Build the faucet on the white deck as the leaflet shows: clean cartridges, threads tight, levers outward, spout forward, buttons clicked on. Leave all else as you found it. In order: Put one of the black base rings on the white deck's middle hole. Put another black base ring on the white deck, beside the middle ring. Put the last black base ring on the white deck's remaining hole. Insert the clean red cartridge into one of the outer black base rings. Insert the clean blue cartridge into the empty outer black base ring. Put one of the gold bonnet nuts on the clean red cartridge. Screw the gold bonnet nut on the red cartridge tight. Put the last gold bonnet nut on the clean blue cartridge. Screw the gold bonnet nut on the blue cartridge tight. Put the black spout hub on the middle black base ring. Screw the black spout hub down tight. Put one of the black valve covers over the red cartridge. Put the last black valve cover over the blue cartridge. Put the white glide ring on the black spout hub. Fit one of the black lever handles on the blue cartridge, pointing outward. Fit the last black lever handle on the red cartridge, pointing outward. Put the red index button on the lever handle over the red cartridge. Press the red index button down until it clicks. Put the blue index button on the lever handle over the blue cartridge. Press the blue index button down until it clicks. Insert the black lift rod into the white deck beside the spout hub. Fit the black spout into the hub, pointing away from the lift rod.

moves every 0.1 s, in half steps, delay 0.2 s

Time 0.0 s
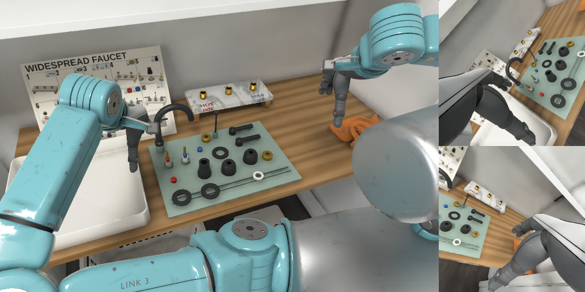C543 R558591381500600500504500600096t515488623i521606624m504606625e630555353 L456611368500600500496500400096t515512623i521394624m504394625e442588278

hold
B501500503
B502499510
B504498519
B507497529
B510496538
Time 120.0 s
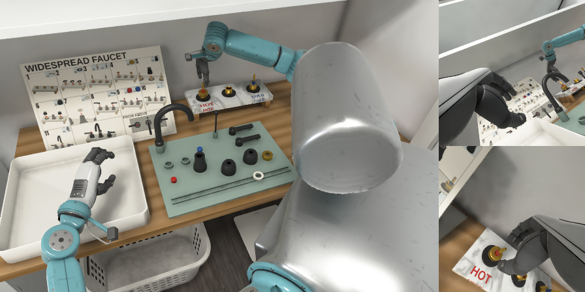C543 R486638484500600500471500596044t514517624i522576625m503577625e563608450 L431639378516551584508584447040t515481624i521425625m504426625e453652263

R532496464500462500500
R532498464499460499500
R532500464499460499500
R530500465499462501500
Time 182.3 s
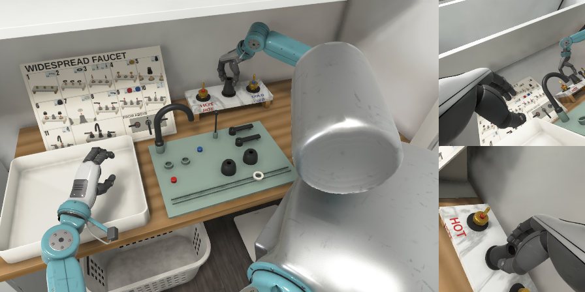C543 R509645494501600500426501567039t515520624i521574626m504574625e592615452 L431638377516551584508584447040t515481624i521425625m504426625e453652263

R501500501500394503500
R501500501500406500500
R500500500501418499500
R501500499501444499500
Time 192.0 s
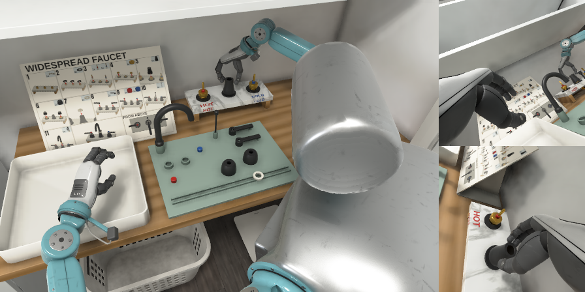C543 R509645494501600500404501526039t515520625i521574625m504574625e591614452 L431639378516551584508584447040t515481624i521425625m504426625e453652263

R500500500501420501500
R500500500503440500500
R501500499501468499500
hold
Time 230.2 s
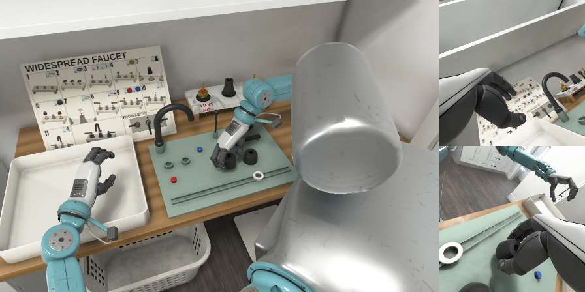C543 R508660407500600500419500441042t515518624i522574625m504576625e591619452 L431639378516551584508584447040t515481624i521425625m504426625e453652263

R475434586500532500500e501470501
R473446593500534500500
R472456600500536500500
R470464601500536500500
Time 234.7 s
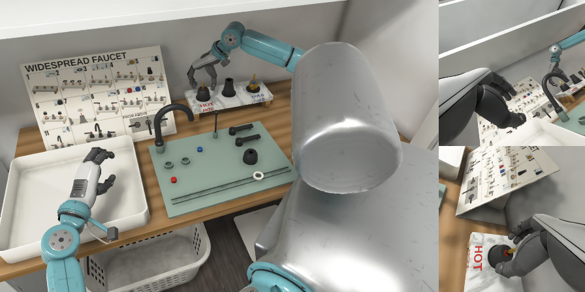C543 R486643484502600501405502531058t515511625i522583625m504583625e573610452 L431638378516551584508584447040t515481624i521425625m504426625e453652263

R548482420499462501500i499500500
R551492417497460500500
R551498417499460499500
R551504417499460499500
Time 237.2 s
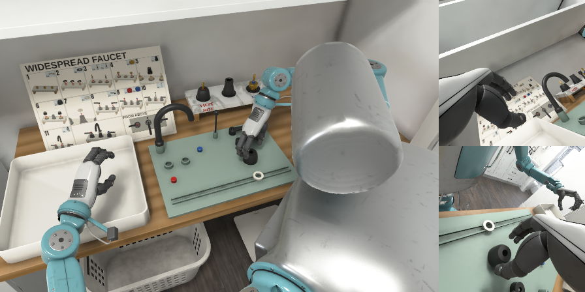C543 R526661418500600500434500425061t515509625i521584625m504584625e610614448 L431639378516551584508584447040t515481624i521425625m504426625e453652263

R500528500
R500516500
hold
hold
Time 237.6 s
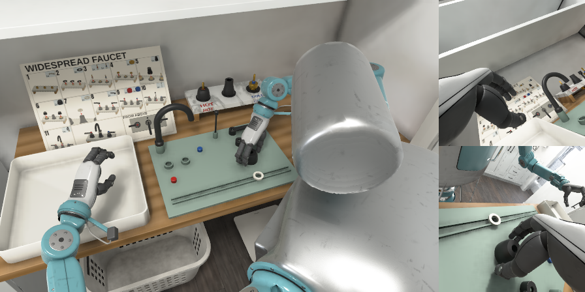C543 R526668418500600500434500425061t515509625i521584625m504584625e610616448 L431639378516552584508584447040t515481624i521425625m504426625e453652263

hold
R500500500500498500500t500505500i500495500m500495500
hold
Rt500505500i500495500m500495500
Rt500504500i500495500m500495500
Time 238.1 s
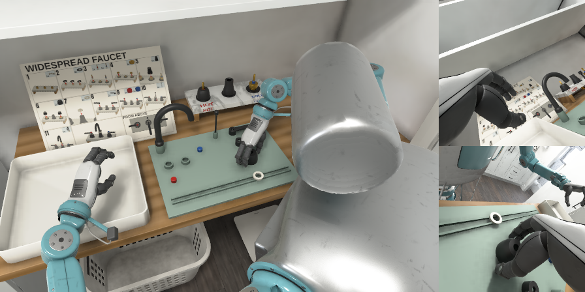C543 R526669418500600500434500425058t515510625i521583625m504583625e609616448 L431639378516551584508584447040t515481624i521425625m504426625e453652263

Rt500504500i500495500m500495500
R500500500500502500500t500504500i500495500m500495500
Rt500499500i501500500m500495500
Rt500503500i500498500m500499500
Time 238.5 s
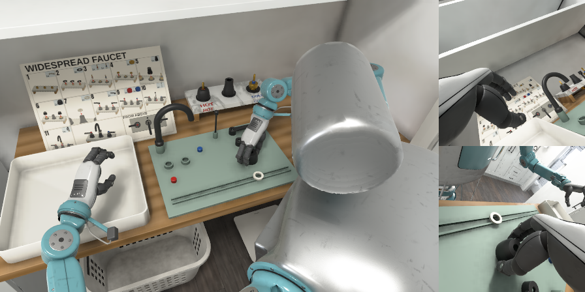C543 R526669418500600500434500425046t515515625i521576625m504576626e609616448 L431639378516551584508584447040t515481624i521425625m504426625e453652263

Rt500510499i500494499m500498499
Rt501517497i500490498m500497498
Rt501517497m500495498
Rt501517497i499489498m500493499
R500496500m500493499
R501478501500502500500
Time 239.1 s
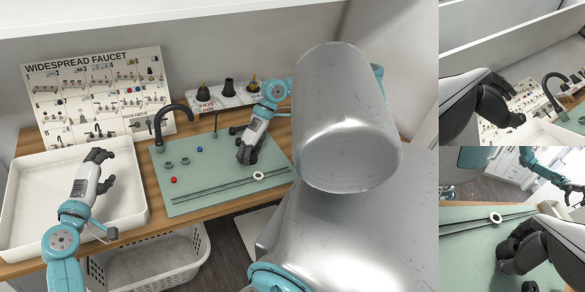C543 R526669418500600500434500425042t515517624i522575625m504575625e610616448 L431639378516551584508584447040t515481624i521425625m504426625e453652263

R501458507500506500500
R501440527500514500500
R503432550500522500500
R506434572500528500500
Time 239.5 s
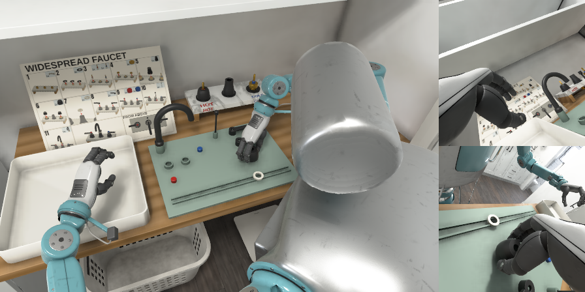C543 R526665419500600500432500427042t515517624i521575625m504574626e610615447 L431639378516551584508584447040t515481624i521425625m504426625e453652263

R508444586500532500500
R508454595500534500500
R508460601500534500500
R508466603500536500500
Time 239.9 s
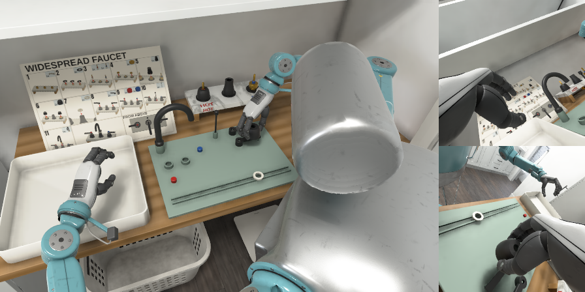C543 R527651433500600500419500441042t515517624i521575625m504574626e615610446 L431639378516551584508584447040t515481624i521425625m504426625e453652263

R510470602500536500500
R510474602503536500500
R508476603503536500500
R510478605501536499500
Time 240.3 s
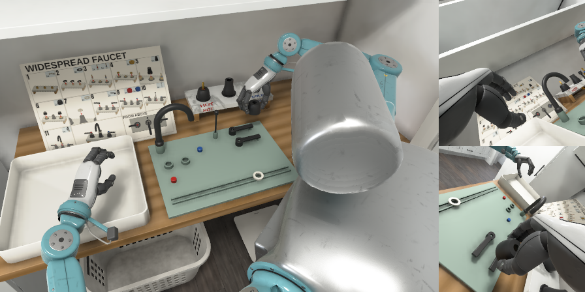C543 R529644454500600499407500463042t515517624i521575625m504574626e617609445 L431639378516551584508584447040t515481624i521425625m504426625e453652263

R508480606500536500500e479496512
R508484606501536499500
R510484605503536500500
R508490595503532500500
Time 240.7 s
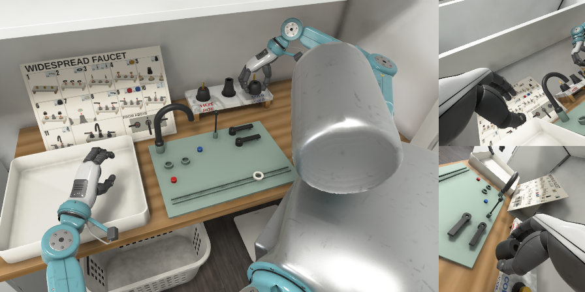C543 R531639476500600499401500489042t515517624i521575625m504574626e613609447 L431639378516552584508584447040t515481624i521425625m504426625e453652263

R507492585503528500500
R505500565501522499500
R504506544501516499500
R501506521
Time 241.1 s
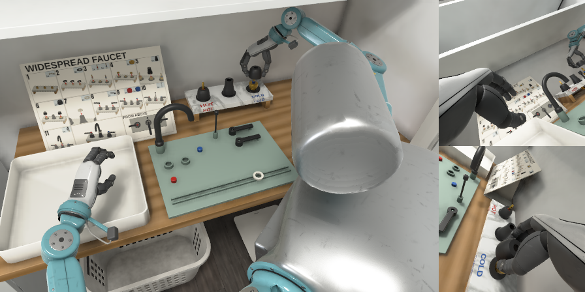C543 R533637497500600499401500512042t515517624i521575625m504574626e606609449 L431639378516552584508584447040t515481624i521425625m504426625e453652263

hold
hold
Rt499516497
hold
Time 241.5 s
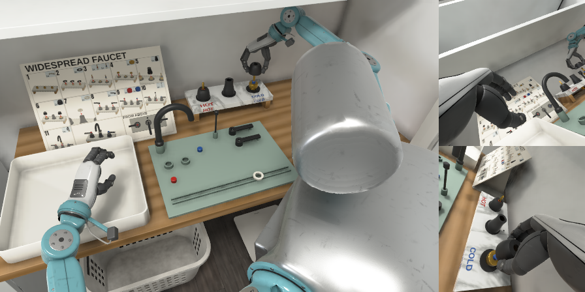C543 R533638502500600500402500520042t515517624i521575625m504574626e603609450 L431639378516552584508584447040t515481624i521425625m504426625e453652263

R499506501
R497514500503500500500
R497524500
R500528500
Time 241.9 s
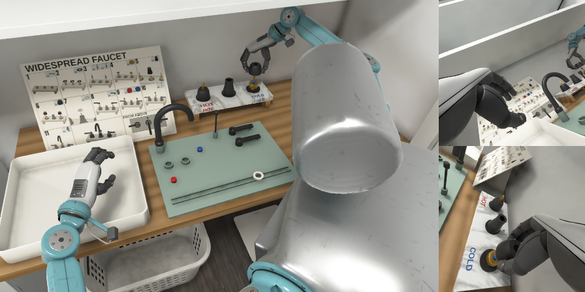C543 R533638502500600500402500519042t514517624i521574625m504574626e603609450 L431639378516551584508584447040t515481624i521425625m504426625e453652263

R500534500
R501540499
R501542499
R500540500t502517497
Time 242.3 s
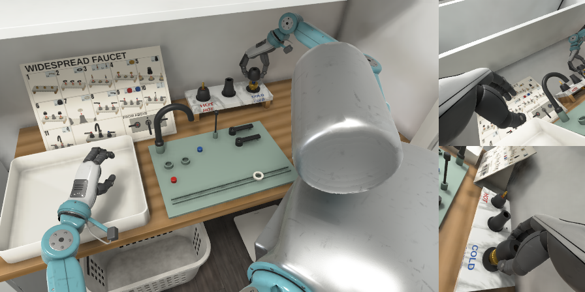C543 R533644503501600501402500519042t514517624i521574625m504574626e605611450 L431639378516551584508584447040t515481624i521425625m504426625e453652263

R500536500
R500532500
R500518500
hold
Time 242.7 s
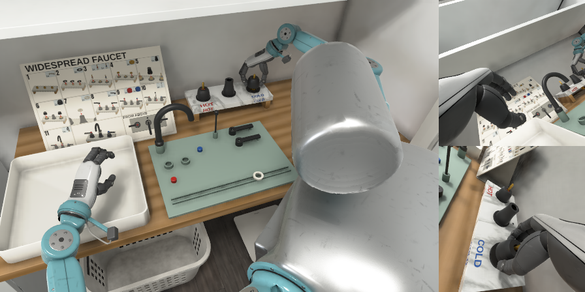C543 R533653502500600501402500519042t515517624i521574625m504574626e606612449 L431639378516552584508584447040t515481624i521425625m504426625e453652263

hold
Rt500508499i500495499m500497499
R500500500500498500500t499500500i500499500m500499500
Rt500499500i500501500m500501500
R499498499t500499500i500502500m500502500
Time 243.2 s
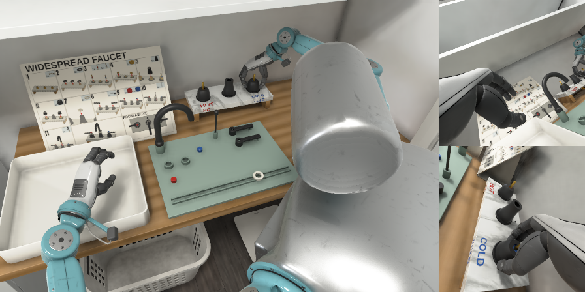C543 R533655502500600501402500519043t515517624i521574625m504574625e606613449 L431639378516551584508584447040t515481624i521425625m504426625e453652263

R500480500500502500500t500499500i500503500m500503500
R499462499t500498500i500503500m500503500
R499462493500496500500t500495500i500506500m500507500
R499472484500490500500
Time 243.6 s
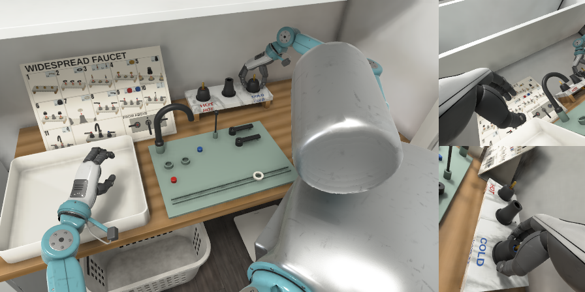C543 R533653502500600501402500519047t515515625i521577625m503576626e606613449 L431639378516552584508584447040t515481624i521425625m504426625e453652263

R501484466499484499500i500504500
R499492448499476499500
R498498432499468501500m501501500
R498500424499464501500
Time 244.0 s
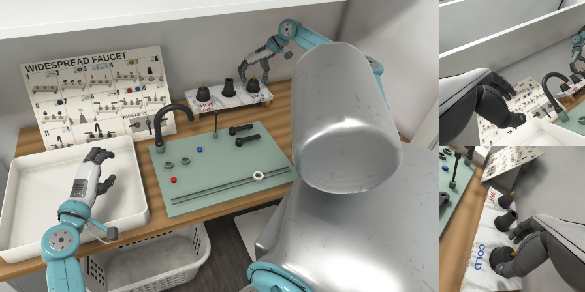C543 R533647499501600501401500513058t515510625i521582625m503583626e607611449 L431639378516552584508584447040t515481624i521425625m504426625e453652263

R498502421500462500500
R497504419499460499500t500501500
R499504418497460500500
R499506418497462500500
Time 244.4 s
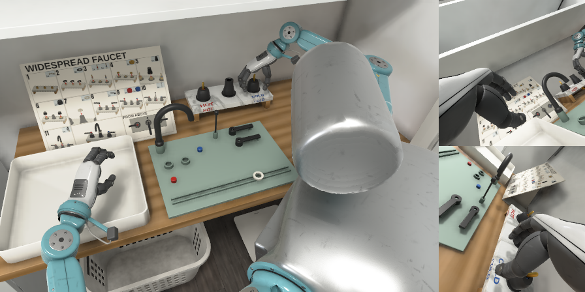C543 R533647483500600501401500488059t515510625i521583625m504584626e612611447 L431639378516551584508584447040t515481624i521425625m504426625e453652263

R498506421500462500500
R498506421500462500500
R497506419497462500500
R497506419497460500500
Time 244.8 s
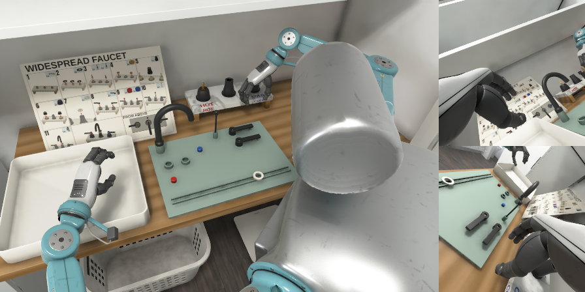C543 R532648466500600501408500460058t515510625i521583625m504584626e615610446 L431639378516551584508584447040t515481624i521425625m504426625e453652263

R497508419500460500500
R497508419500462500500
R498508421499462499500
R498510421497462500500e483500508
